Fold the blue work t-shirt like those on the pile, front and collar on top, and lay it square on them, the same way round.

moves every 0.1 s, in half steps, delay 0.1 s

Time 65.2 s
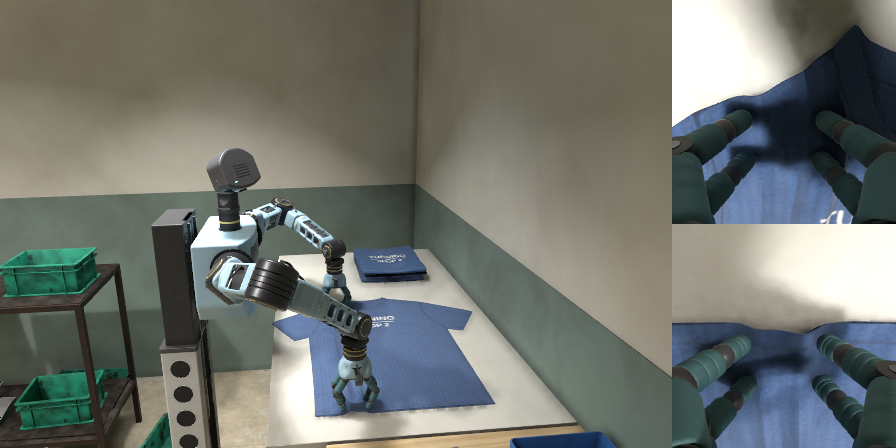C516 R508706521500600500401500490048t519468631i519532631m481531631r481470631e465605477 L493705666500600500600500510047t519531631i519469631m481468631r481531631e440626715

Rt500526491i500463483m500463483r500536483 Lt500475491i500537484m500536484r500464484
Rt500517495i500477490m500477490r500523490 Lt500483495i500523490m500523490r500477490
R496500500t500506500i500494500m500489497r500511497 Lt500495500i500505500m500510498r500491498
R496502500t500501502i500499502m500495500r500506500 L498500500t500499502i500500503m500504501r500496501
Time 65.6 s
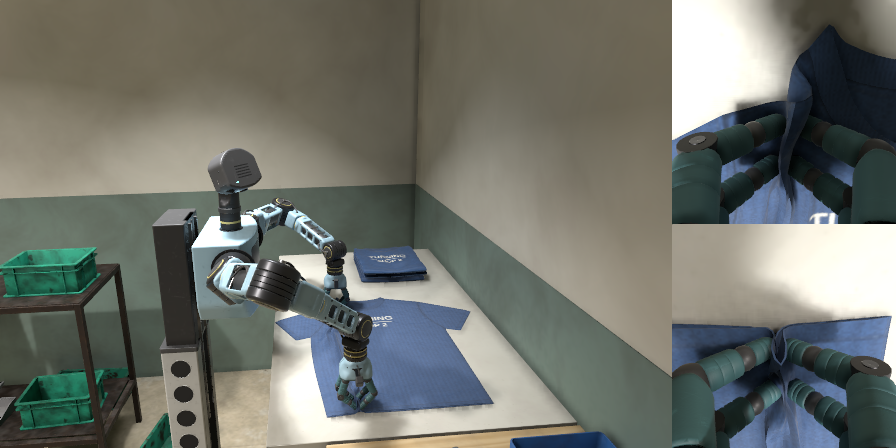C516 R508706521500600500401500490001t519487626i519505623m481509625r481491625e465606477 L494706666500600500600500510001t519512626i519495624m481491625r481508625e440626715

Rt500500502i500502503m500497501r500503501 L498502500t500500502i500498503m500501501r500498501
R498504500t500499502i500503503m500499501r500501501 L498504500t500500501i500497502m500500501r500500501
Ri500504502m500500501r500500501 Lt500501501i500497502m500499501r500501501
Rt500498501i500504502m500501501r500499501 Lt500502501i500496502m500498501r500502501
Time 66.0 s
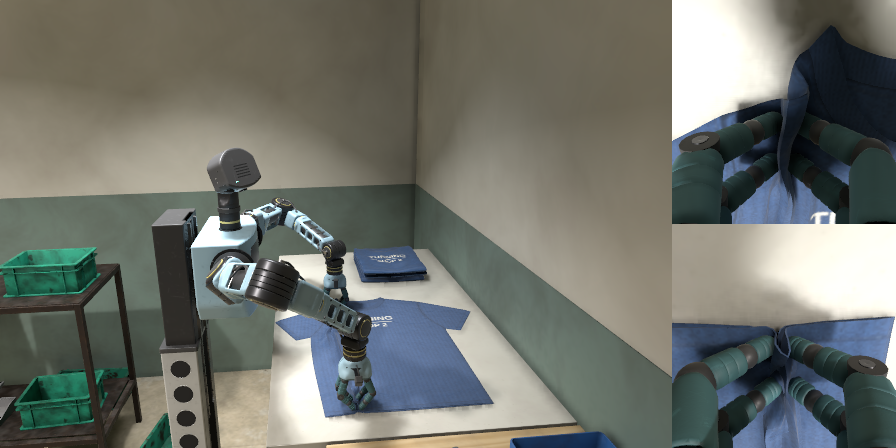C516 R508706521500600500401500490004t519487629i519507627m481510628r481491628e465605477 L493706666500600500600500510004t519512629i519492627m481490628r481509628e440626715

Rt500498501i500504502m500501501r500498501 Lt500502502i500496502m500497502r500503502
Rt500497501m500502501r500498501 L500506500t500503502i500496502m500496502r500503502
Rt500495502i500506502m500505502r500494502 Lt500505502i500493502m500494502r500506502
Rt500492502i500511502m500510502r500490502 L500506502t500509502i500490502m500490502r500510502
R500504500t500491502i500512502m500511502r500488502 L498504502t500510502i500489502m500489502r500511502
Rt500491502i500511502m500511502r500489502 Lt500510502i500490502m500489502r500511502
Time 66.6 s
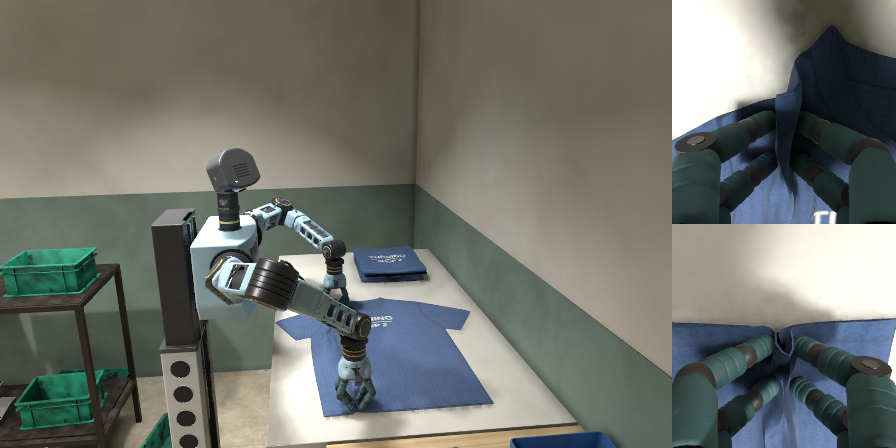C516 R507706521500600500401500490009t519486629i519511629m481512629r481488629e465605477 L493706666500600500600500510010t519513629i519488629m481488629r481512629e440626715

Rt500493502i500509502m500510502r500490502 Lt500508501i500491501m500491501r500509501
Rt500494501i500508501m500508501r500492501 Lt500507501i500493501m500492501r500507501
R498506498t500495501m500507501r500493501 L500506500i500494501r500506501
R498504498t500502500i500497500m500497500r500503500 L500504500t500498499i500504499m500504499r500496499
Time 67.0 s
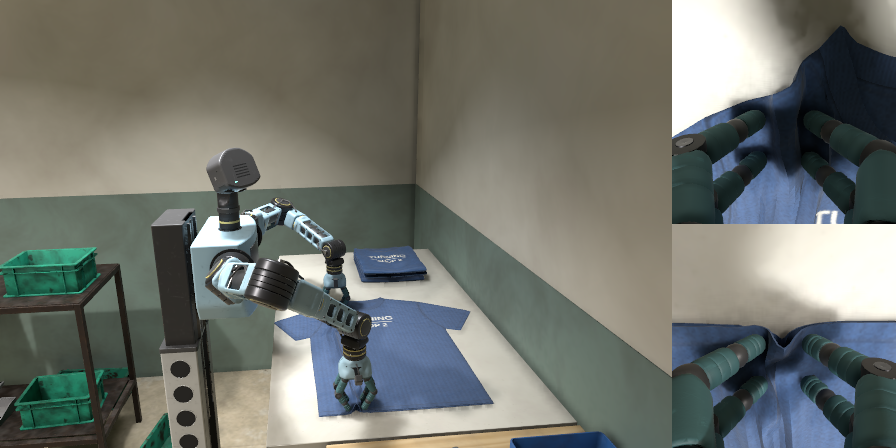C516 R508706521500600500401500490028t519478631i519522631m481522631r481478631e465605477 L493706666500600500600500510029t519523631i519478631m481477631r481523631e440626715

Rt500511497i500483495m500483495r500517495 Lt500487496i500519494m500520494r500481494
Rt500520492i500470487m500470487r500530487 Lt500477491i500533485m500533485r500467485
Rt500523489i500467482m500467482r500533482 Lt500476490i500535481m500535481r500465481
R498502500t500515494i500478489m500478489r500522489 Lt500484493i500523487m500524486r500476486
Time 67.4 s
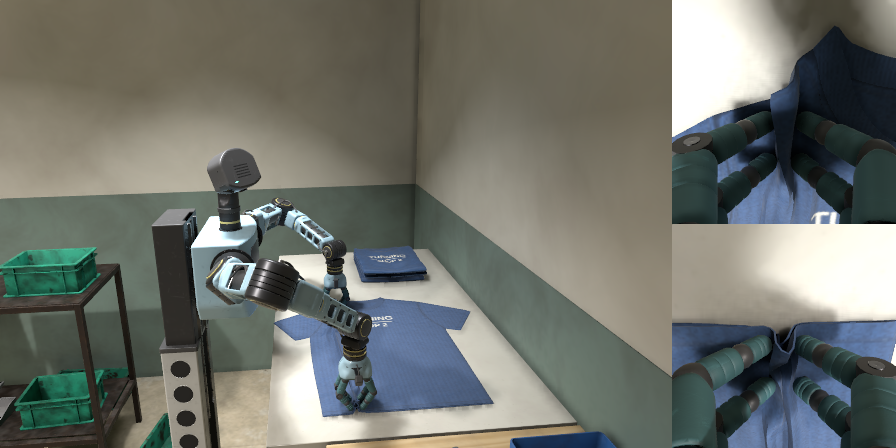C516 R508706521500600500401500490006t519487628i519509627m481510627r481490627e465605477 L494706666500600500600500510003t519512627i519492626m481491627r481509627e440626715

Rt500510497i500486494m500484493r500516493 L496500500t500489496i500517491m500519490r500481490
R498502500t500507498i500489496m500487495r500513495 L496502500t500491497i500514494m500516493r500485493
R498504500t500505499i500493498m500491497r500509497 L498504500t500494499i500510497m500511496r500489496
Rt500503500i500497499m500495499r500505499 L498506500t500497500i500506499m500507498r500493498
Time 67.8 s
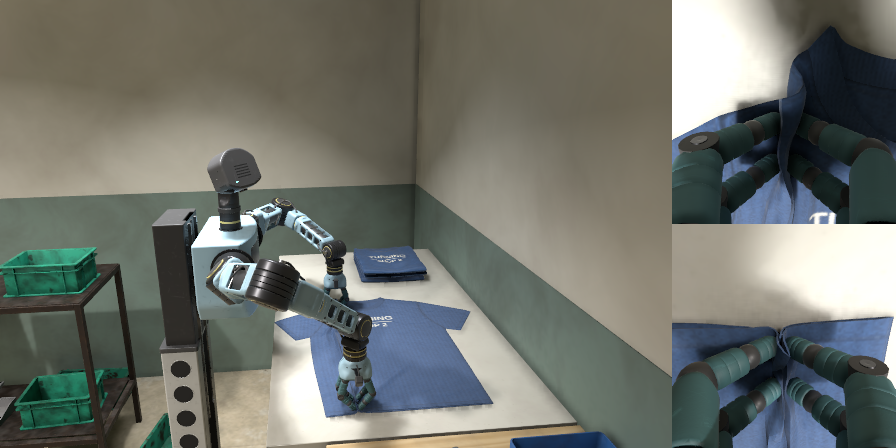C516 R508706521500600500401500490002t519489628i519507627m481509628r481491628e465605477 L493706666500600500600500510002t519511627i519493627m481492627r481509627e440626715

Rt500501501i500500501m500498500r500502500 Lt500499501i500502500m500503500r500496500
Rt500500501i500501501m500500501r500500501 Lt500500501i500500501m500501500r500498500
Rt500499501i500502501m500501501r500499501 Lt500501501i500498501m500500501r500500501
Ri500501501 L500506500t500500501i500501500m500502500r500498500
Rt500499501i500502501 Li500500501m500501500r500499500
Rt500504499i500493498m500493497r500507497 Lt500495499i500509497m500509497r500490497
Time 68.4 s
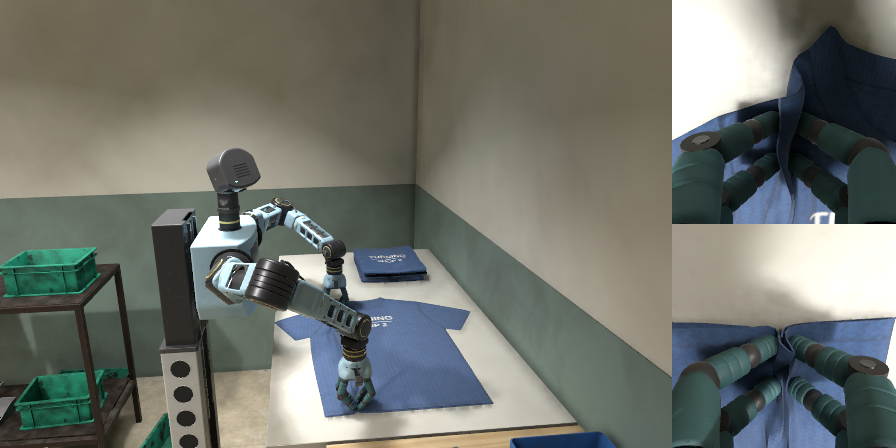C516 R508706521500600500401500490004t519489629i519509628m481510629r481490629e465605477 L493706666500600500600500510003t519511629i519492628m481491629r481510629e440626715

R500504500t500513494i500481490m500480490r500520490 L498504500t500486494i500521489m500522489r500478489
Rt500521489i500470480m500469480r500531480 Lt500479488i500531478m500532478r500468478
Rt500521488i500470479m500469479r500531479 L498504500500500500500t500478488i500531478
hold
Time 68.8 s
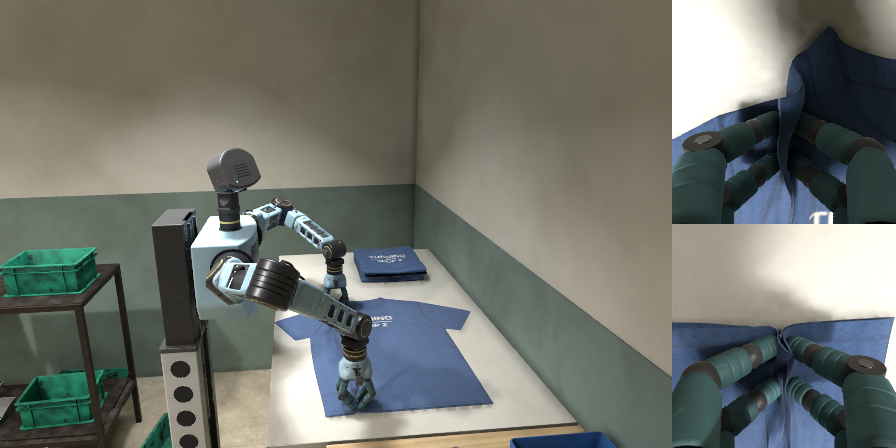C516 R508706521500600500401500490001t519490629i519507628m481508628r481492628e465605477 L493706666500600500600500510001t519510629i519493628m481491629r481508629e440626715

Lm500532478
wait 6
R498502500 L498502500
R498494500e502492500 L498494500e504490498
R498480500e502478500 L498480500e504476498
R498462500e502460500 L498464500e504460498
R496446500e498448500 L498448500e502450500
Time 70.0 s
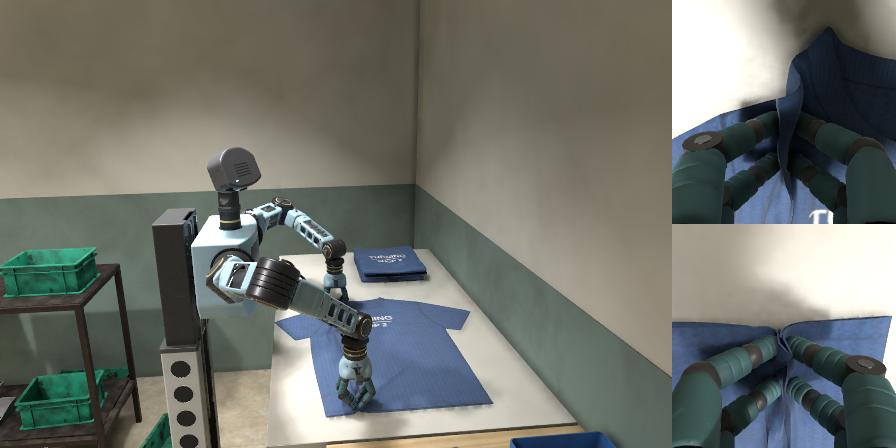C516 R508705521500600500401500490001t519490629i519507628m481508628r481492628e465604477 L494705666500600500600500510001t519510629i519493628m481492629r481509629e440625715

R496438500e494446498 L496438500e500448500
R496440500e496450498 L498440500e500452500
R498446500e500450500 L498444500e502450500
R500448500e502450500 L498450500e502452498
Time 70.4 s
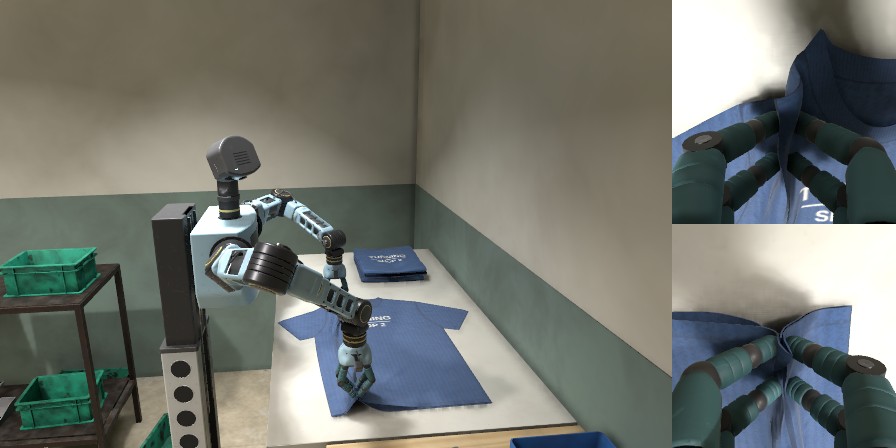C516 R508695521500600500401500490001t519490629i519507628m481508628r481492628e464595476 L493695666500600500600500510001t519509629i519493628m481492629r481509629e439616715

R500450498e502448502 L500448500e502448498
R498452498e502450500 L498452500e502452500
R496452500e502450502 L498450500e504450498
R498452500e502452500 L498454500e502454498
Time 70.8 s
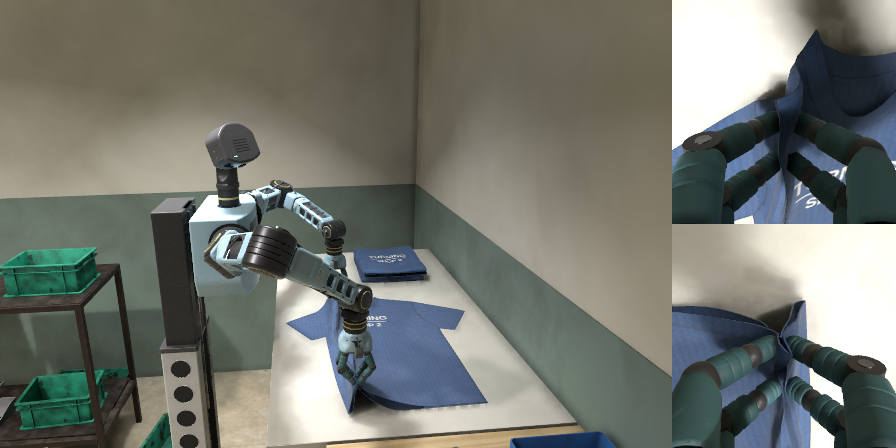C516 R508687521500600500401500490001t519490629i519507628m481508628r481492628e464587476 L494687666500600500600500510001t519509629i519493628m481492629r481509629e439607715

R498450500e502450500 L498450500e502452498
R498448500e502448500 L498448500e502448498
R498448500e502446502 L498448500e502446498
R498452500e502450502 L498452500e502452498
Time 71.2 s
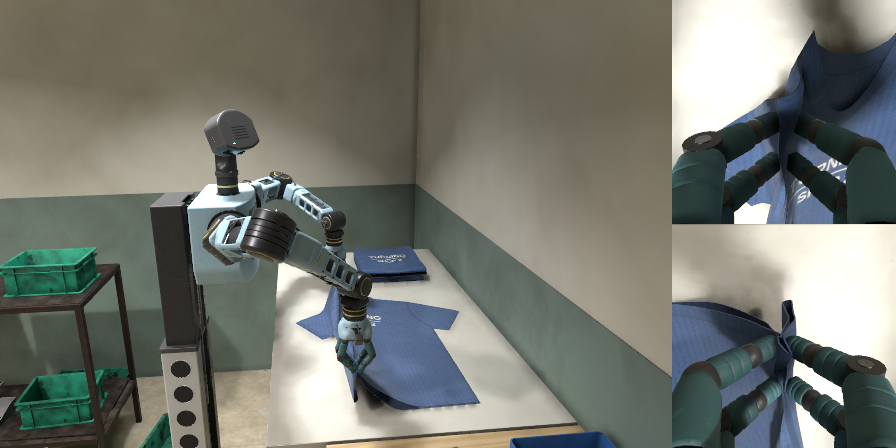C516 R508678521500600500401500490001t519490629i519507628m481508628r481492628e464578476 L494677666500600500600500510001t519509629i519493628m481492629r481509629e439599715

R498454500e502454502 L498454500e502456498
R498458500e502456500 L498458502e502458498
R498464500e508458502 L498466500e506456498
R498476500e508468502 L498478500e506468498
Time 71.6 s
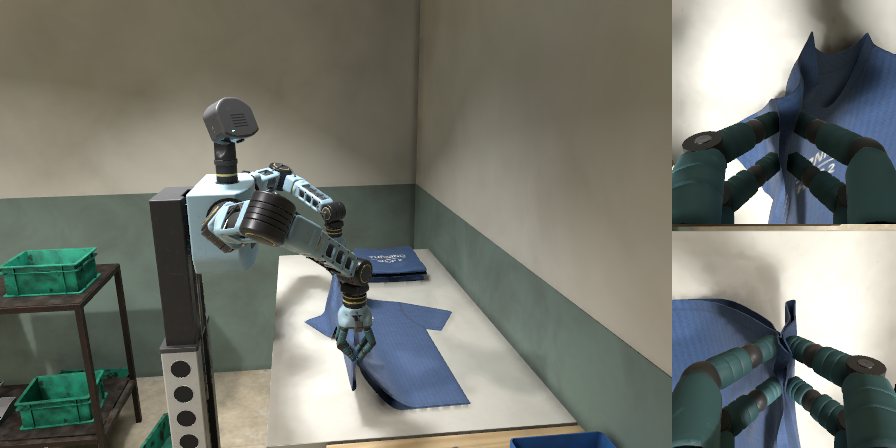C516 R508670521500600500401500490001t519490629i519507628m481508628r481492628e464570476 L494670666500600500600500510001t519509629i519493628m481492629r481509629e439590715

Re506482502
hold
hold
R496498500
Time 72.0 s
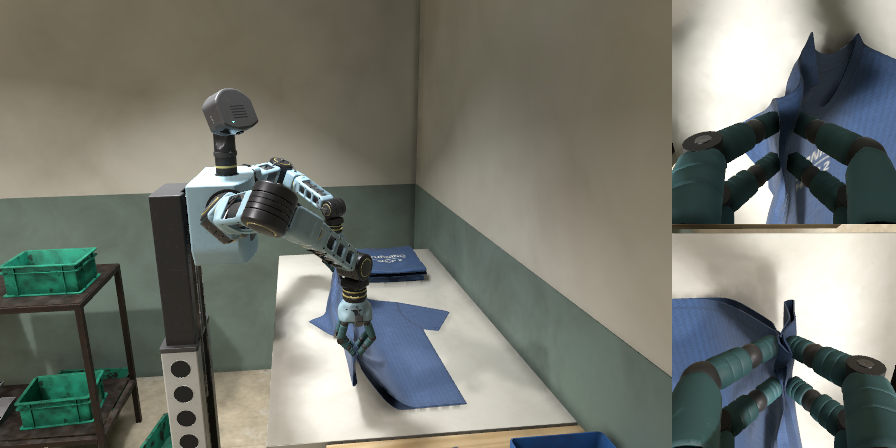C516 R508667521500600500401500490001t519490629i519507628m481508628r481492628e465566477 L494667666500600500600500510001t519509629i519493628m481492629r481509629e440586715

hold
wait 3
R498494500 L498494500
R498490500500500498500 L498490500
R498486500 L498484500500500498500
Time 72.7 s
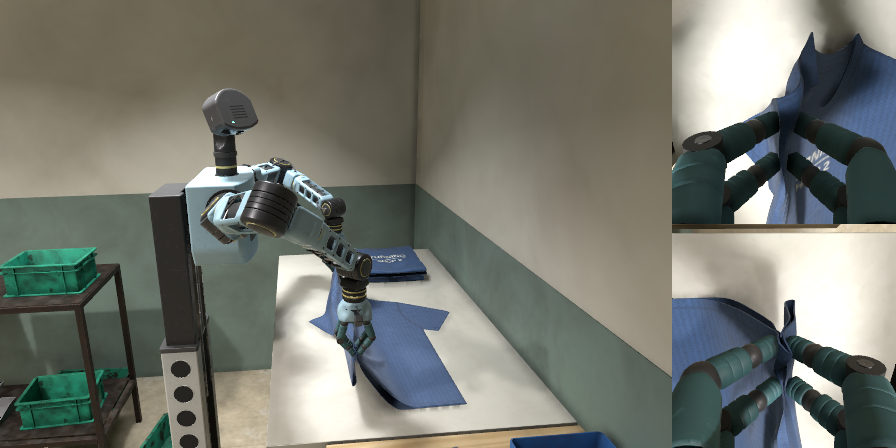C516 R508667521500600500401500490001t519490629i519507628m481508628r481492628e465566477 L494667666500600500600500510001t519509629i519493628m481492629r481509629e440586715

R498482498 L498482500
R498476498500500498500 L498476500
R498470500 L498472500500500498500
R498464500500500496500 L498464500500500496500
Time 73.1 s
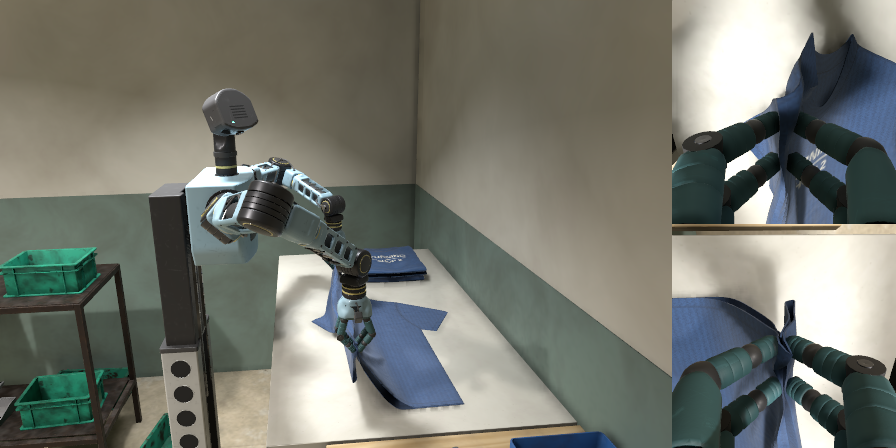C516 R508664520501600500401501490001t519490629i519507628m481508628r481492628e463565476 L494664666501600500599499510001t519509629i519493628m481492629r481509629e439586715

R498460500500500496500 L498458502502500496500
R498452500500500494500 L498452502502500494500
R498446498 L498446500
R500440498500502494500 L498440500500500494500
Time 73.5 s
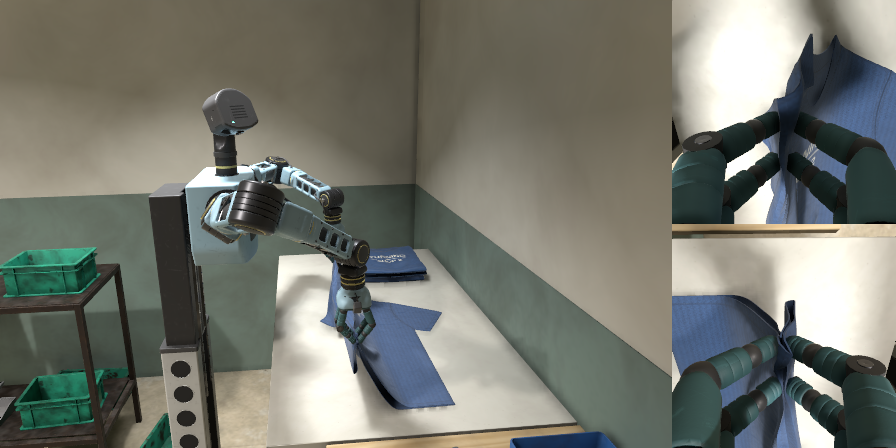C516 R508657521504600500401504490001t519490629i519507628m481508628r481492628e458564474 L494657666503600501599497510001t519509629i519493628m481492629r481509629e436585716

R498436500500500494500 L500434500500500494500
R498430500500500494500 L498430500500500494500
R496426500500500494500 L498426500500500494500
R496424498500500492500 L496426500500502494500
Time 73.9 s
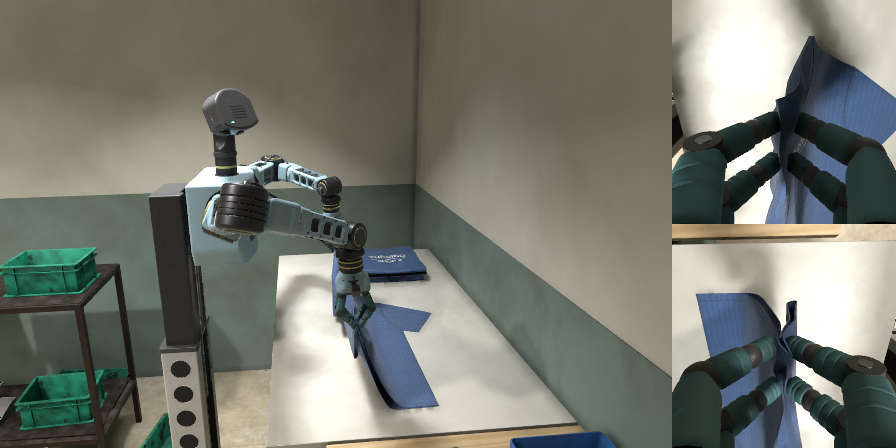C516 R508646521507600500401507490001t519490629i519507628m481508628r481492628e452564471 L494646666507600501599493510001t519510629i519493628m481492629r481509629e433583717

R494426498502500492500 L496424500500500492500
R494426498500500492500 L496426500502500492500
R494426498500500494500m500469479 L494424500502500492500
R494424498500500494500 L494426500500500494500
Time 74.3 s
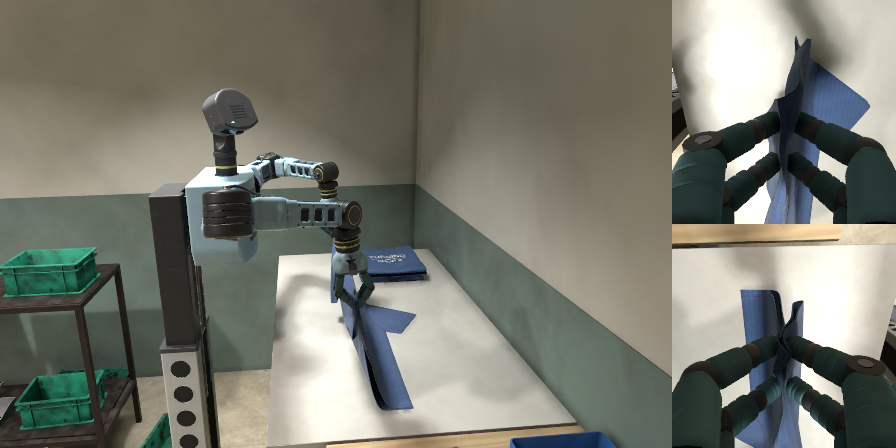C516 R508635520512599501401512490001t519490629i519507628m481508628r481492628e446566468 L494634666511599501599489510001t519510629i519493628m481492629r481509629e431581717

R494424500500500494500 L494426500500500494500
R492426500500500494500 L492426500500500494500r500468477
R490426497500500494500e488502497 L492424500500500492500
R490426497500500492500e488502497 L490424499500500492500e496478498
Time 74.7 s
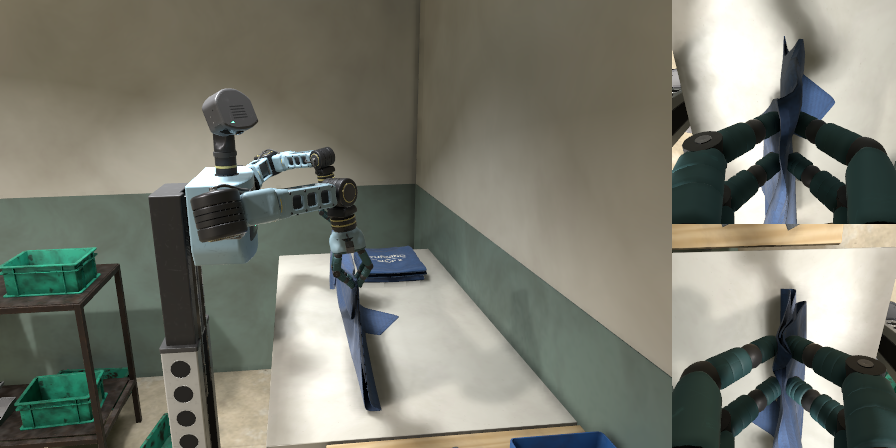C516 R508620520516599501402516490001t519490629i519507628m481508628r481492629e442566468 L493620666516599502598484510001t519510629i519493628m481492629r481509629e430579717

R488426497500502492500 L490424499500500494500
R488426497500502492500 L490424499502502494500
R488426499502500494500 L488426499502502494500
R488426499502500494500 L488426499502500492500
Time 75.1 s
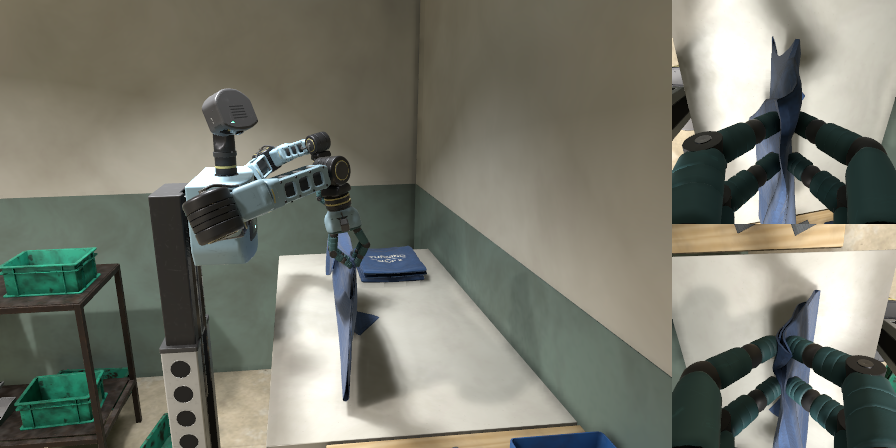C516 R506607520521598502403521491001t519490629i519507628m481508628r481492629e440566467 L492606666520598502597480510001t519510629i519493628m481492629r481509629e429575717

R486426499500500494500 L486426499500500492500
R484428497500500492500 L486428499500500492500
R484430497500500492500 L484430499500500494500
R486436497500500494500 L484436499500500494500
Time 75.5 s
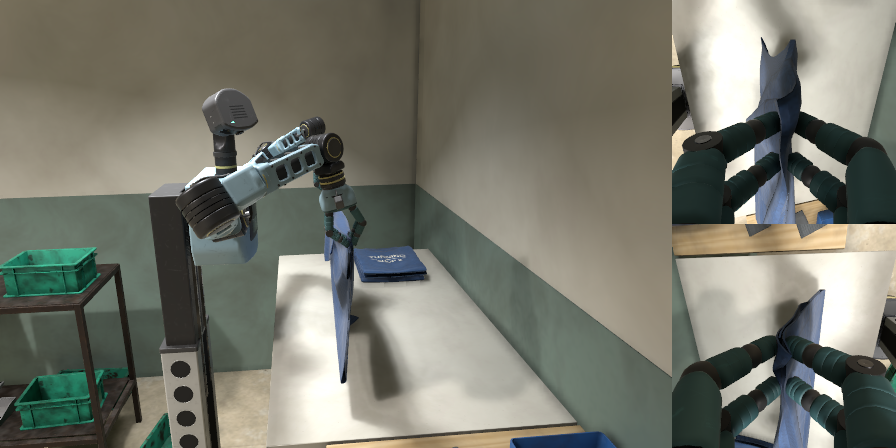C516 R504594520525597502404525491001t519490629i519507628m481508628r481492629e437562468 L490594666525597503596475509001t519510629i519493628m481492629r481509629e430572716

R486440499500500494500 L486442497500500494500
R488448499 L488448499
R488454499500500496500 L488454499500500496500
R488460499500500496500 L490460499500500496500
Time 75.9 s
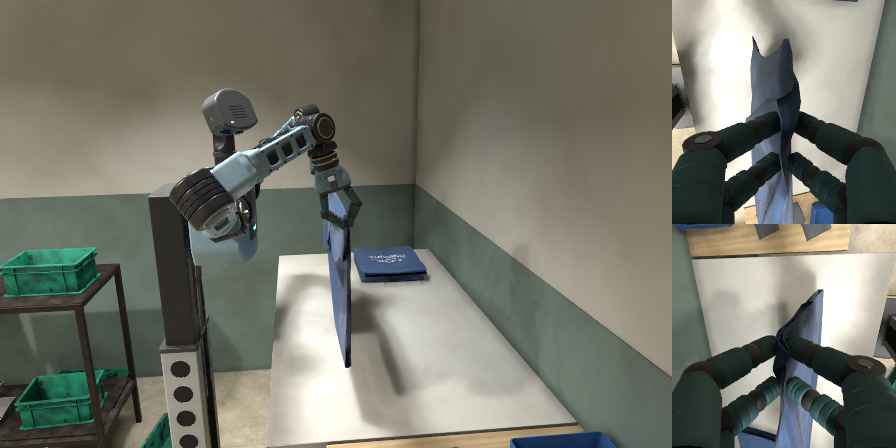C516 R502583520528596503405528491001t519490629i519507628m481508628r481492629e435558469 L488583666528596503596472509001t519510629i519493628m481492629r481509629e431569715

R490466499500500496500 L490466499
R490472497 L490472499502500496500
R492478498500500498500 L492478500
R494482498 L494482500
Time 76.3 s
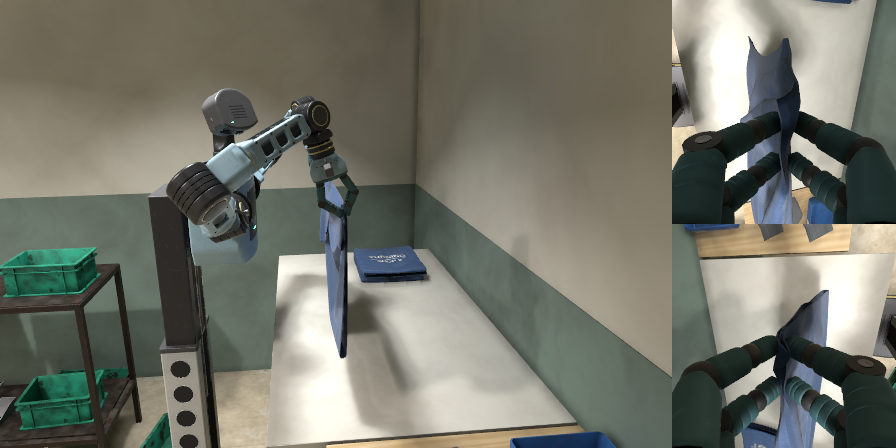C516 R501577519530595503405530491001t519490629i519507628m481508628r481492629e433556470 L487577666530595503595470509001t519510629i519493628m481492629r481509629e432567714

R494486500500500498500t500521488 L494486500
L496490500
hold
hold
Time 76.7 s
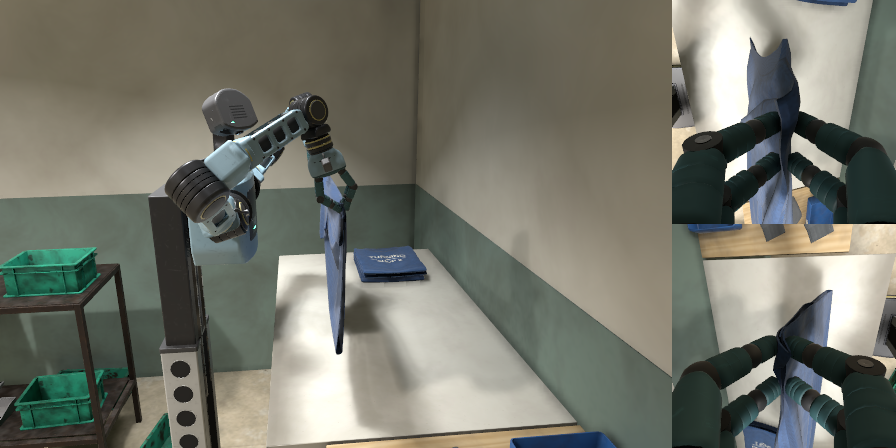C516 R500575519531595503405531491001t519490629i519507628m481508628r481492629e433555471 L486574666530595504595470509001t519510629i519493628m481492629r481509629e432566714

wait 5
R500502500 L498502500498500498500
R504504500 L502506500
R510510503 L508512500e492500502
R516516503 L516518503500500498500e494502502
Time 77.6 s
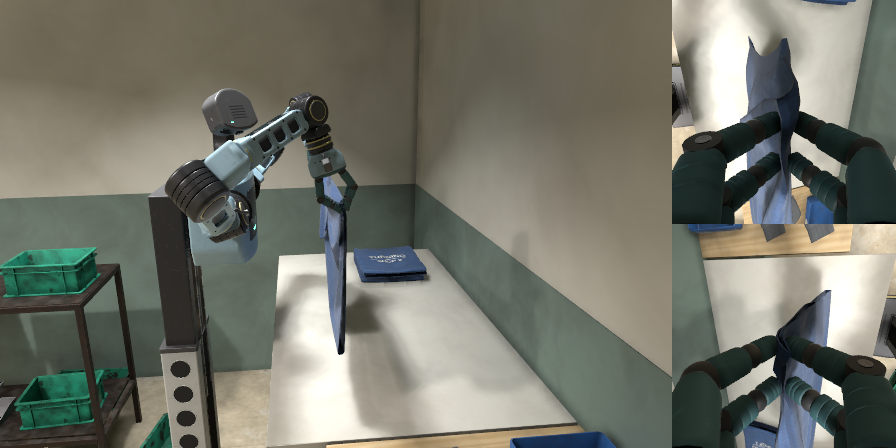C516 R501575519531595503405531491001t519490629i519507628m481508628r481492629e433555471 L486574666531595503595469509001t519510629i519493628m481492629r481509629e432566714

R524524503502500498500 L524524503
R530530504 L530530504500500496500
R538530504500500496500 L536532504
R542528504 L542530504
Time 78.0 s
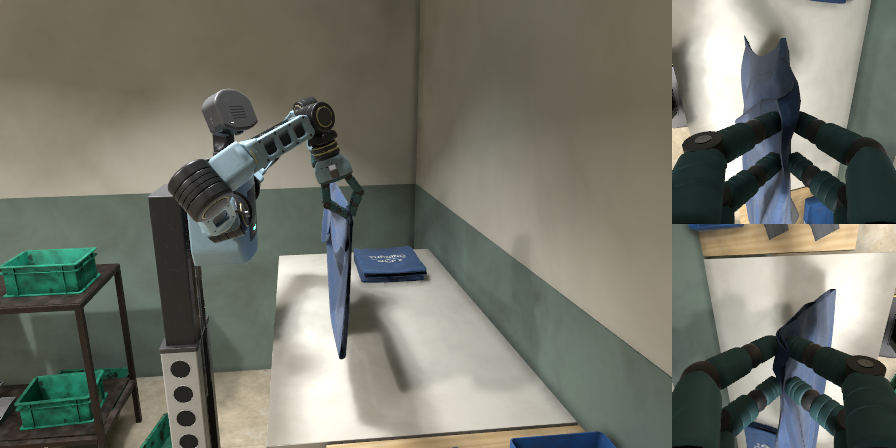C516 R505579520531595504405531491001t519490629i519507628m481508628r481492629e435555471 L491579666532595503594468510001t519510629i519493628m481492629r481509629e432567714

R546522505500500496500 L546524507500500496500
R548518507r500531478 L548520507
R552516507500500496500 L550516507
R554512507500500496500 L552514507500500496500
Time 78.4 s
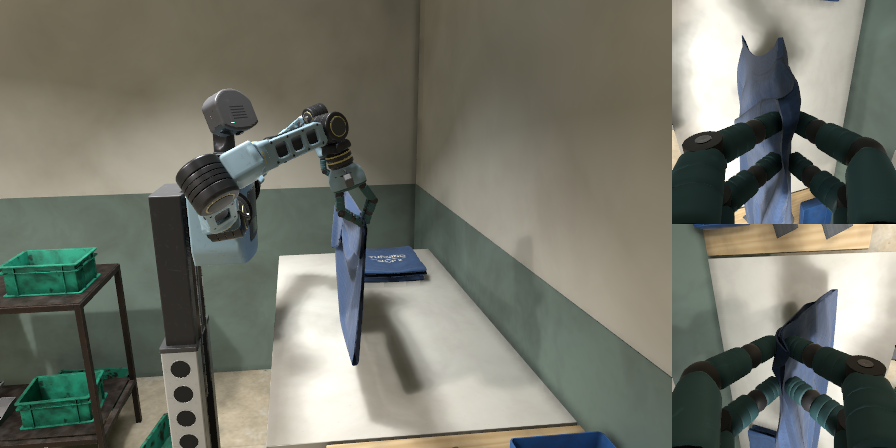C516 R513583521532595504406532491001t519490629i519507628m481508628r481492629e438552473 L499584667533594503594467509001t519510629i519493628m481492629r481509629e434568714

R556510505500500494500 L554510505
R554510505 L554510505502500494500
R554512505500500494500 L554512505
R552514505 L552514507500500494500
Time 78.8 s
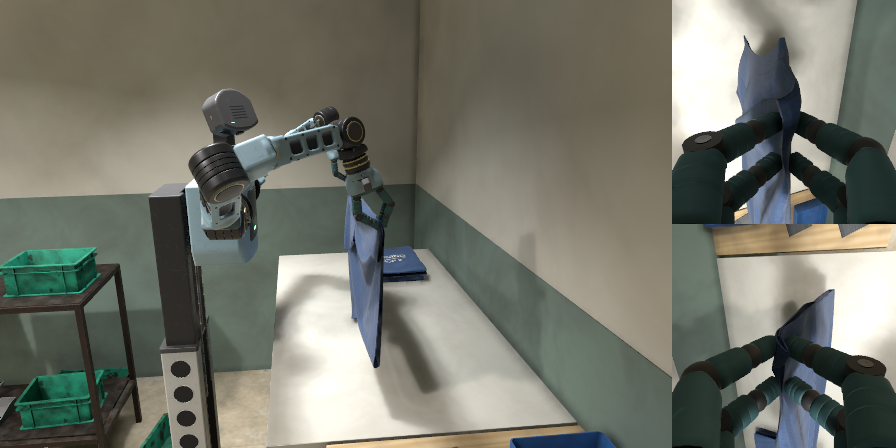C516 R522586522534594503406534491001t519490629i519507628m481508628r481492629e443547477 L508586668534594503594466510001t519510629i519493628m481492629r481509629e439567713

R548516505500500494500 L548518507500500494500r500467477
R546520505 L546522507
R544524504502500494500 L544526504500500494500
R544528504 L542528504
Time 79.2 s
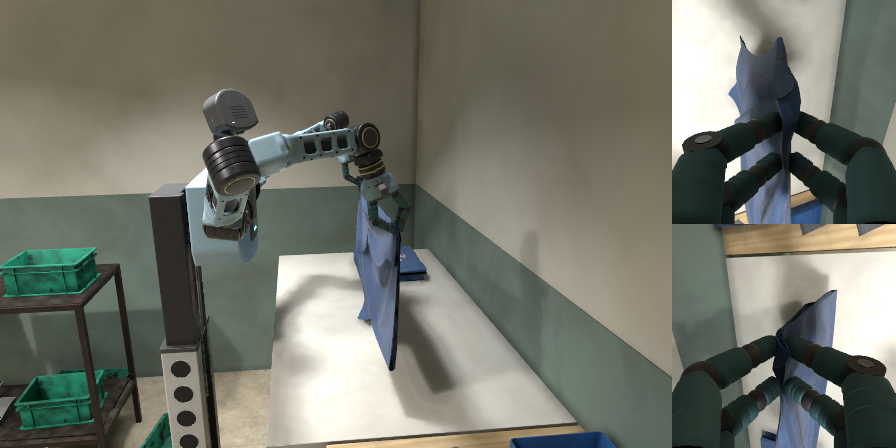C516 R533589523536593503407536491001t519490629i519507628m481508628r481492629e448545480 L518589669536593503593464509001t519510629i519493628m481492629r481509629e443567711

R542532504500500494500 L540532504500500494500e514502495
R540536504500500494500e533504510 L540534504
R538536504e532508508 L538536504500500494500
R534536504500500494500 L534536504
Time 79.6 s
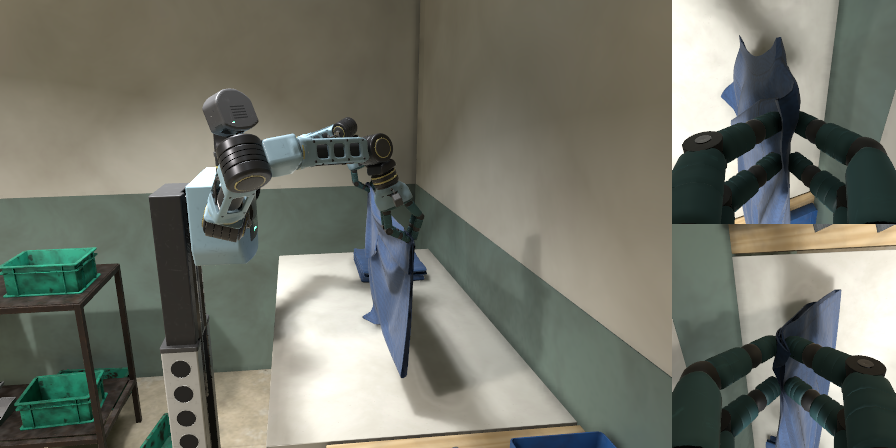C516 R541595524538592504408538491001t519490629i519507628m481508628r481492629e453544483 L526595670538592503592462509001t519510629i519493628m481492629r481509629e446568710

R528532504 L528534504500500496500
R522526503 L522528503502500496500
R514520501 L514520501
R506512500 L506512500
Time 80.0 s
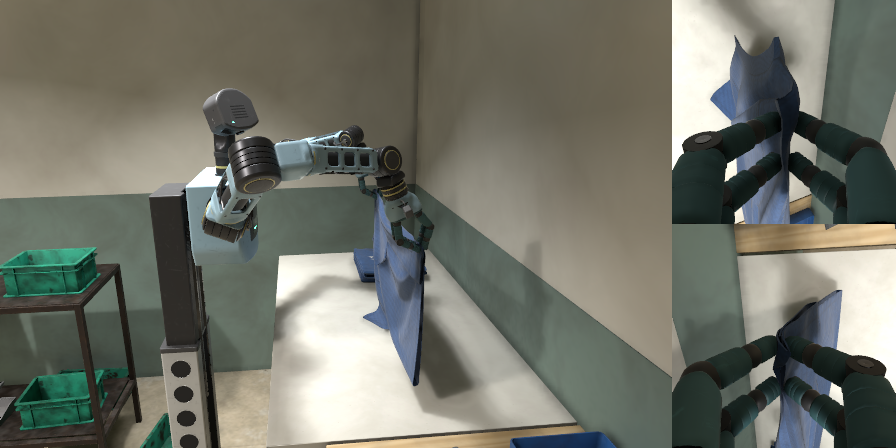C516 R547601524540592504409540491001t519490629i519507628m481508628r481492629e458545484 L532601670540592504591460509001t519510629i519493628m481492629r481509629e448569709

R502506500502502498500 L502504500500500498500
R498500500
R496498500500500498500
hold
